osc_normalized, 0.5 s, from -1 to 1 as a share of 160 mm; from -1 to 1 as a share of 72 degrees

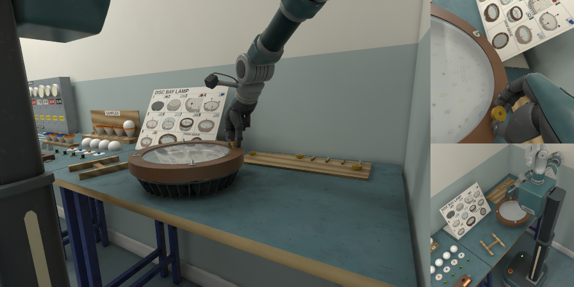R 374 -203 102, 1 0 -100, 66 75 1, 17, tips 14 30 124, 24 63 125, 6 62 125, -10 43 56, -22 42 51. Base. Camera -248 -545 249, 82 54 -21, 54 -84 -5

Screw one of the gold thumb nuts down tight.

[0.002, 0.001, 0.003, -0.005, 0.000, -0.347, 0.95, 0.007, -0.006, 0.000, 0.000, 0.000, 0.000, 0.000, 0.000, 0.000, 0.000, 0.000, 0.000, 0.000, 0.000, 0.000, 0.000, 0.000, 0.000]
